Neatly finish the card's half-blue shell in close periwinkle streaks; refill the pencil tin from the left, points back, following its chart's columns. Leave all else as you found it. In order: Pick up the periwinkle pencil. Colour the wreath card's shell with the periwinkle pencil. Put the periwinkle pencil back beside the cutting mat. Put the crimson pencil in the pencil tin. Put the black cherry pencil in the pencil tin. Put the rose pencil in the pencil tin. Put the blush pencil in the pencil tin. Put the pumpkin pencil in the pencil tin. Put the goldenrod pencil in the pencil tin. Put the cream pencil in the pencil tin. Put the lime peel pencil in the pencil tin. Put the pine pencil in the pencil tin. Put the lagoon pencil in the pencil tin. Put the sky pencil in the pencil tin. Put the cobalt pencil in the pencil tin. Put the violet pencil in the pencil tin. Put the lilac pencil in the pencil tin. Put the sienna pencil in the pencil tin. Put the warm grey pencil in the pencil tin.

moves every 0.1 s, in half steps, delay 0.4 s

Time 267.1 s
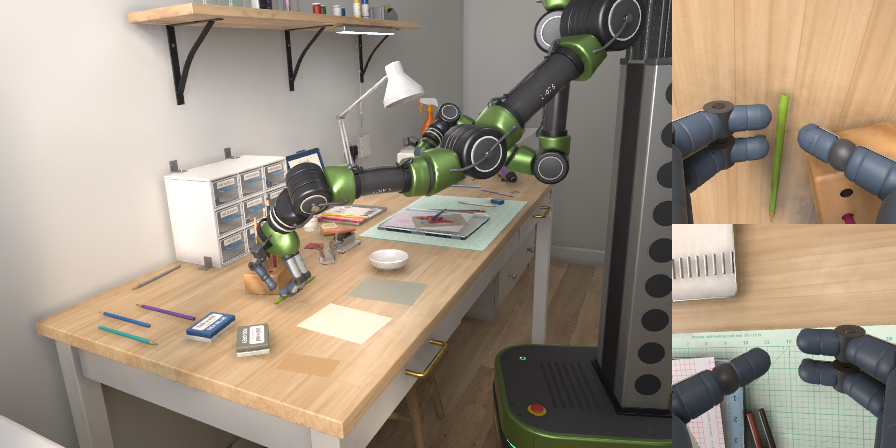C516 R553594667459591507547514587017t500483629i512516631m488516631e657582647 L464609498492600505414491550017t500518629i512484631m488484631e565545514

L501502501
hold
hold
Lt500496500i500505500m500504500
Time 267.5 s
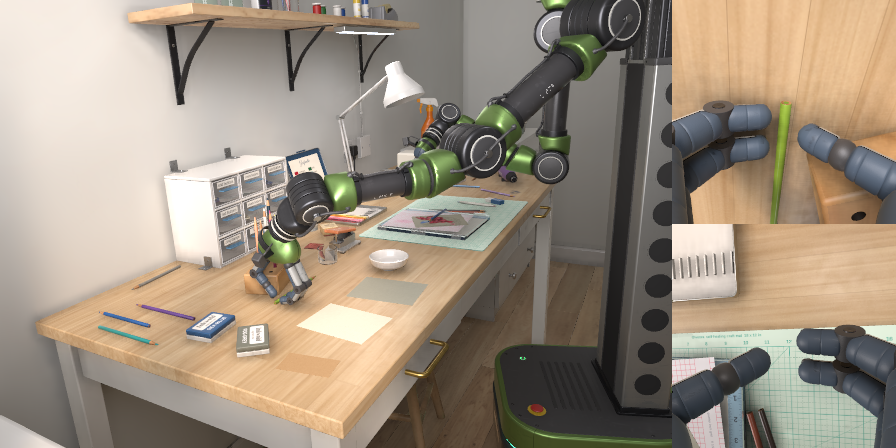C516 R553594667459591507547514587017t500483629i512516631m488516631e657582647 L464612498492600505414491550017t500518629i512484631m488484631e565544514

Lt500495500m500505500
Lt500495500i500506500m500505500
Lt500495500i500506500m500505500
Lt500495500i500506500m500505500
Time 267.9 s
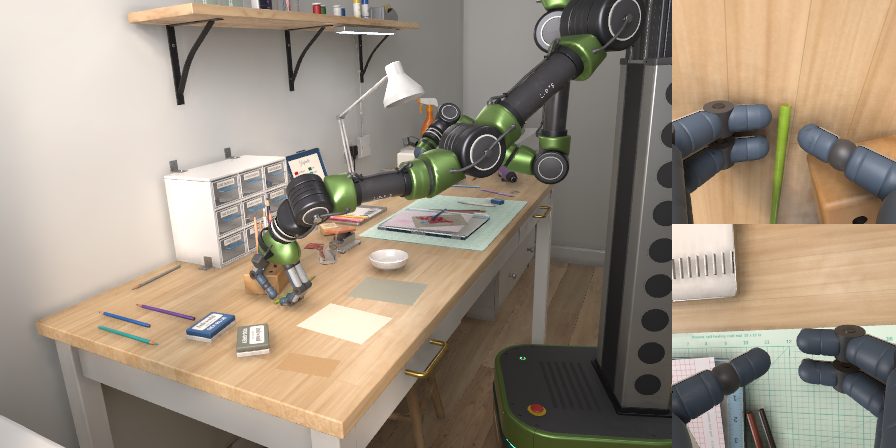C516 R553594667459591507547514587017t500483629i512516631m488516631e657582647 L464613498492600505414491550015t500517629i512485631m488484631e565544514

Lt500495500i500506499m500505499
Lt500497500i500502499m500505499
Lt500497498i500503498m500502499
L504502502
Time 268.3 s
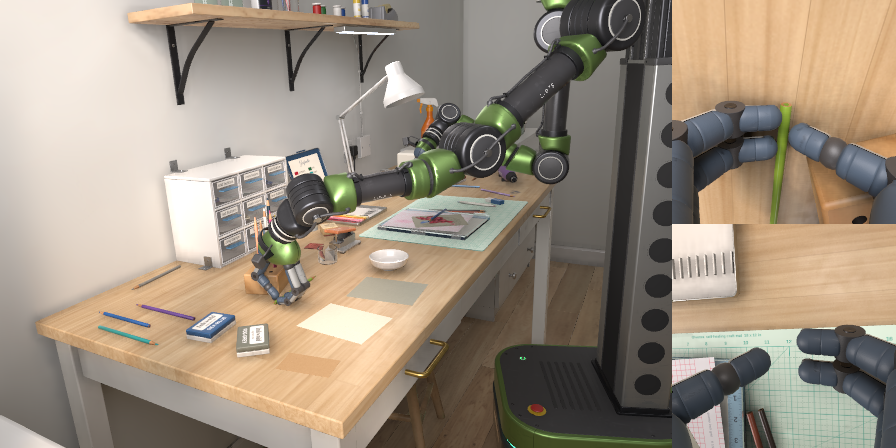C516 R553594667459591507547514587017t500483629i512516631m488516631e657582647 L464613498492600505414491550002t500510629i512492631m488490631e565544514

Lt500497498i500504498m500503498
Lt500497498
Lt500496498i500505497
hold
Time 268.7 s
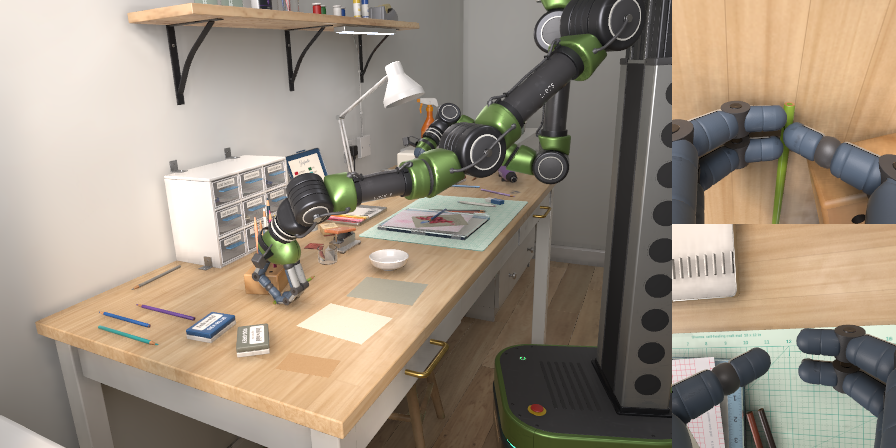C516 R553594667459591507547514587017t500483629i512516631m488516631e657582647 L464612498492600505414491550000t500508629i512493631m488493631e565544514

hold
Lt500495498i500506497m500504498
hold
Lt500494497i500507496m500505497
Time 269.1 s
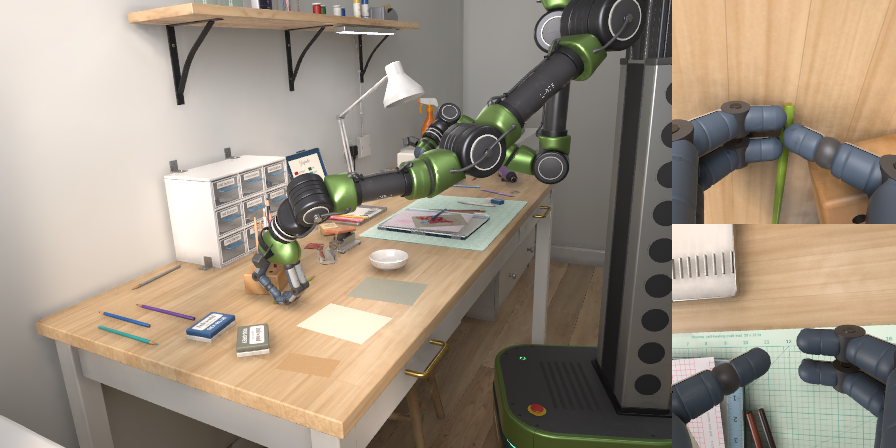C516 R553594667459591507547514587017t500483629i512516631m488516631e657582647 L464612498492600505414491550000t500508629i512493631m488493631e565544514

hold
Lt500493496i500508495m500506496
hold
hold
Lt500492496i500509495m500507496
hold
Lt500491494i500510494m500508495
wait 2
Lt500490493i500511493m500509494
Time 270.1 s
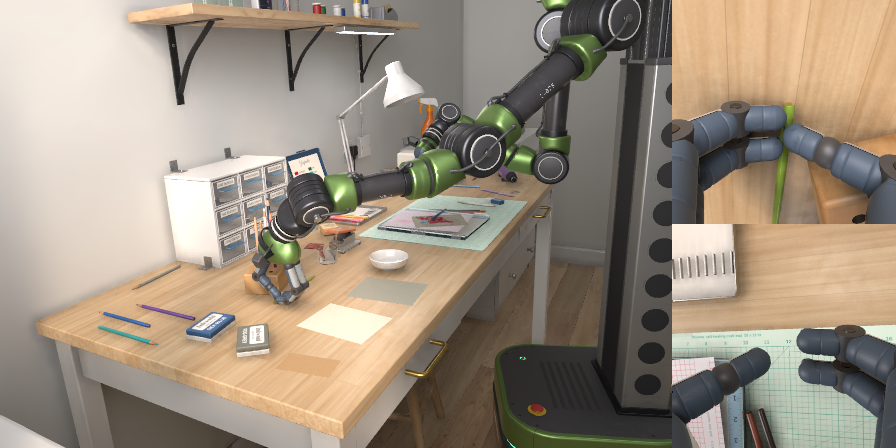C516 R553594667459591507547514587017t500483629i512516631m488516631e657582647 L464612498492600505414491550000t500508629i512493631m488493631e565544514

hold
Lt500489493i500512493m500510494
hold
Lt500488492i500513492m500511493
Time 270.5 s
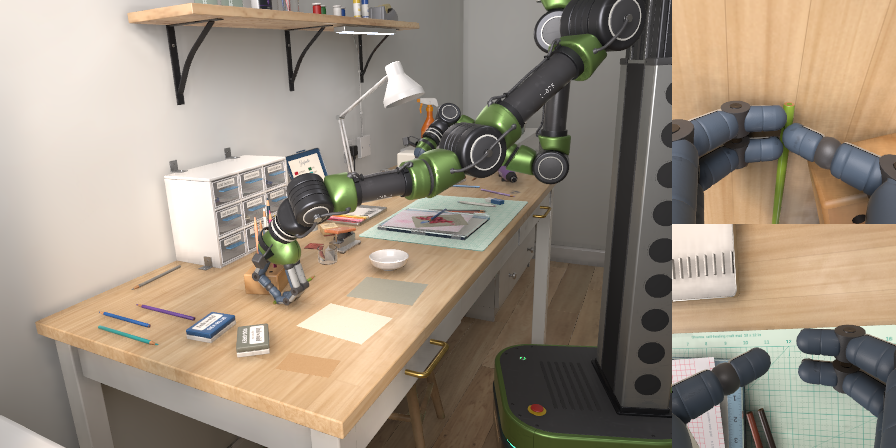C516 R553594667459591507547514587017t500483629i512516631m488516631e657582647 L464612498492600505414491550000t500508629i512493631m488493631e565544514

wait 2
Lt500487491i500514491m500512492
hold
L503500500
L503496500
L503492500
L503486500
L501478501
L504470502
L503464503
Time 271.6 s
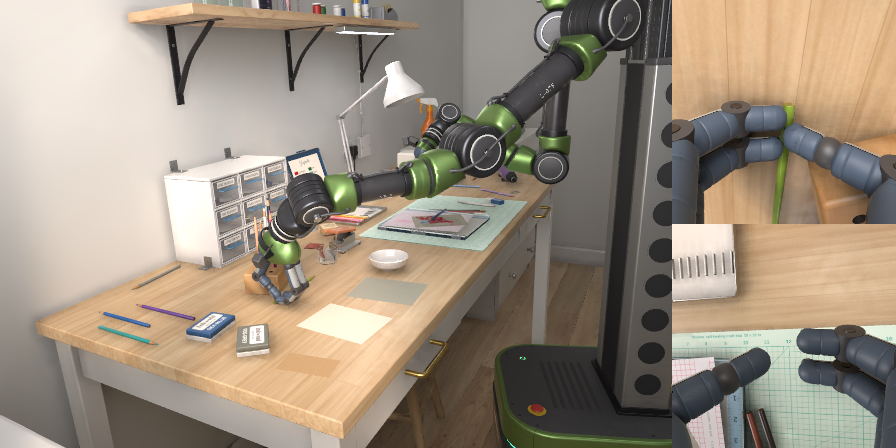C516 R553594667459591507547514587017t500483629i512516631m488516631e657582647 L464612498492600505414491550000t500508628i512493631m488493631e565544514

L503458500
L503442494
L505416485
L509386472
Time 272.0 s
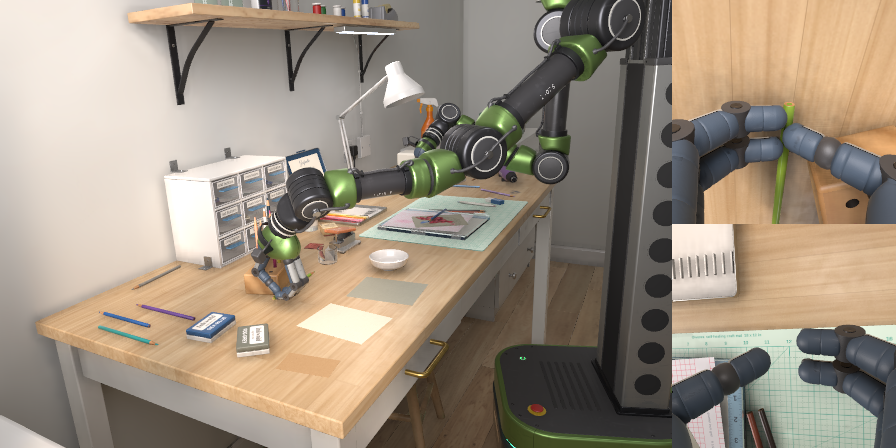C516 R553594667459591507547514587017t500483629i512516631m488516631e657582647 L465609498492600505414491550000t500508628i512493631m488493631e566546515

L517360459
L528348457496506504500
L541350464491518511500
L550368486484534524500
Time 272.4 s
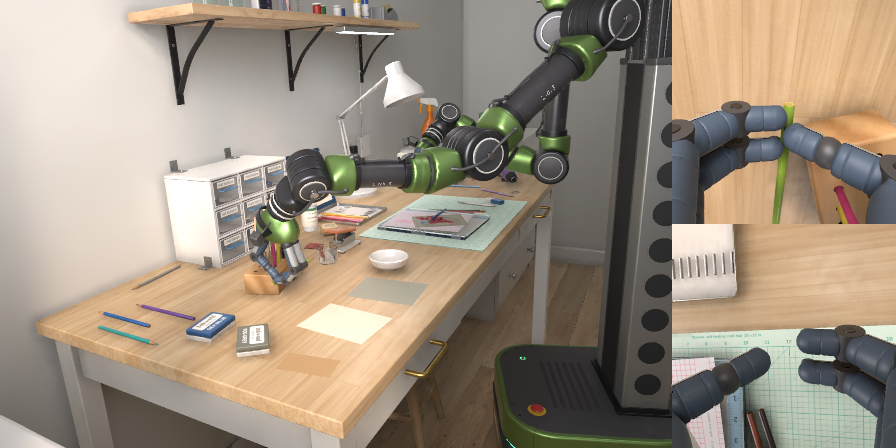C516 R553594667459591507547514587017t500483629i512516631m488516631e657582647 L465597496492600505414491550000t500508629i512493631m488493631e566546514

L556394510475550535500
L560420537465562542500
L561446558456570547500
L559468576451574547500
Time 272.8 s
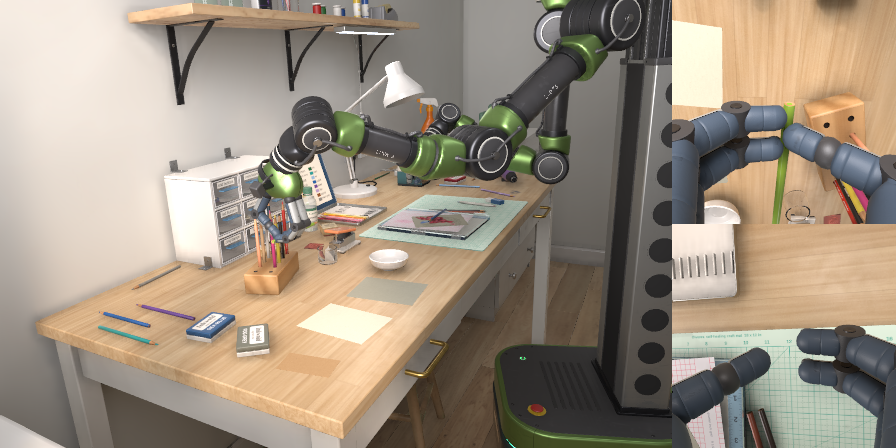C516 R553594667459591507547514587017t500483629i512516631m488516631e657582647 L470573490486599501419488557000t500508629i512493631m488493631e568546510

L556484588445574547500
L554496598442572544500
L553506605441568542500
L551514612440564541500
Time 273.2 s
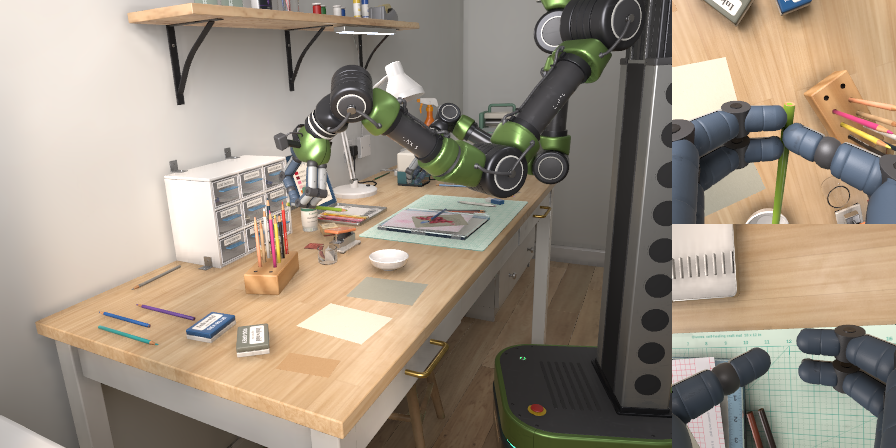C516 R553594667459591507547514587017t500483629i512516631m488516631e657582647 L479562497460591489449487585000t500508629i512493631m488493631e578558515

L551520614440562538500
L549526619438560537500
L548530623440558535500
L546534627438558534500
